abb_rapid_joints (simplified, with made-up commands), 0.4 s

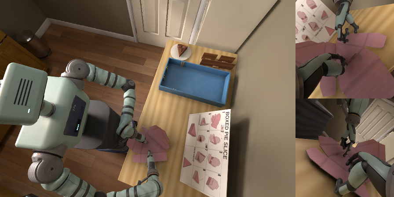R joints 39 38 -28 76 128 -102 -40, 459 -169 14, -14 20 -97, -10 97 21, 28, tips 13 10 92, 13 66 91, 5 37 62. L joints 54 15 -66 104 62 -115 112, 386 -60 16, -13 2 -99, -97 19 13, 0, tips 27 -66 79, 24 -91 102, 4 -34 54. Torso joints 288. Base. Camera 505 -106 971, -10 33 -94, 99 11 -6
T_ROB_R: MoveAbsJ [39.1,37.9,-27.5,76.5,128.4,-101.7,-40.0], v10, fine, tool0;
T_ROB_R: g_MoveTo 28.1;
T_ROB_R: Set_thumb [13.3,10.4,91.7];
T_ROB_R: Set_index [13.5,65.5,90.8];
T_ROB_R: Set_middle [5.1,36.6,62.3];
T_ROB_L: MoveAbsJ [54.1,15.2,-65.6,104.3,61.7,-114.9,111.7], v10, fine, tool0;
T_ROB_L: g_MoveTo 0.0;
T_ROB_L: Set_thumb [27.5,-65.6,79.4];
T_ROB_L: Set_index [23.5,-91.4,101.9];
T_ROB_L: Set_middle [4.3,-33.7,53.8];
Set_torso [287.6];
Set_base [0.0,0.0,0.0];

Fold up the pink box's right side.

T_ROB_R: MoveAbsJ [39.7,38.0,-27.1,77.3,131.3,-101.7,-38.7], v50, fine, tool0;
T_ROB_R: g_MoveTo 12.1;
T_ROB_R: Set_thumb [13.3,15.7,90.4];
T_ROB_R: Set_index [13.5,62.5,90.8];
T_ROB_R: Set_middle [5.1,36.6,61.3];
T_ROB_L: MoveAbsJ [54.2,14.9,-65.5,102.2,63.4,-114.0,110.1], v30, fine, tool0;
T_ROB_L: Set_thumb [27.8,-65.5,80.0];
T_ROB_L: Set_index [27.0,-93.9,101.2];
T_ROB_L: Set_middle [4.2,-33.6,54.5];
Set_base [0.0,0.1,0.0];
